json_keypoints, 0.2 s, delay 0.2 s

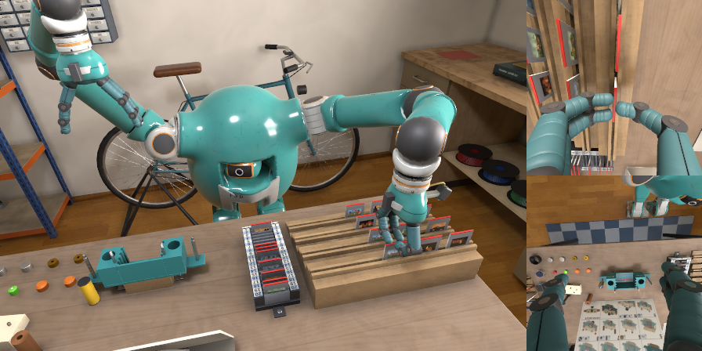R 311 -310 324, 0 0 -100, 0 100 0, 126, tips 0 -75 146, 12 74 147, -12 74 147. L 585 241 106, 0 -1 -100, 100 -1 0, 2, tips 0 10 129, 12 -9 130, -12 -9 131. Base. Camera 1010 -64 598, -83 11 -55, 17 98 -6
{"right": {"points": [311.4, -310.1, 444.2, 311.4, -383.2, 324.2, 311.5, -237.1, 324.2], "thumb": [0.0, -74.9, 145.6], "index": [11.5, 73.6, 146.7], "middle": [-11.5, 73.6, 146.7]}, "left": {"points": [585.1, 242.4, 225.8, 596.7, 241.4, 105.9, 574.2, 241.5, 105.8], "thumb": [0.0, 10.3, 129.1], "index": [11.5, -9.2, 130.4], "middle": [-11.5, -9.4, 130.7]}, "base": [0.0, 0.0, 0.000]}

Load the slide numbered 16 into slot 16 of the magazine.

{"right": {"points": [311.2, -310.2, 444.3, 311.3, -383.2, 324.3, 311.4, -237.1, 324.3]}, "left": {"points": [585.0, 242.5, 228.7, 595.3, 241.5, 108.7, 575.3, 241.6, 108.7], "thumb": [0.0, 2.7, 124.0], "index": [11.5, -1.6, 126.9], "middle": [-11.5, -1.7, 127.2]}, "base": [0.0, -0.1, 0.000]}
